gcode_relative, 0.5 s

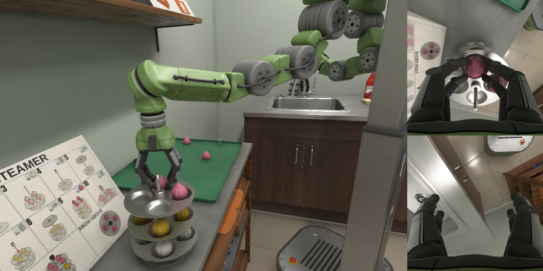R 410 -342 212, 0 0 -100, 0 100 0, 126, tips 18 -74 147, 18 74 147, -18 74 147, -18 -74 147. L 212 781 172, 0 0 -100, -67 -75 0, 28, tips 18 22 147, 18 -22 147, -18 -22 146, -18 22 147. Base. Camera -290 1076 490, 70 -63 -33, -68 -73 -5

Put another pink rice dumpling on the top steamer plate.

T2 G91 G1 X3.1 Y-6.7 Z45.9 A0.0 B0.0 C0.0 S29.2
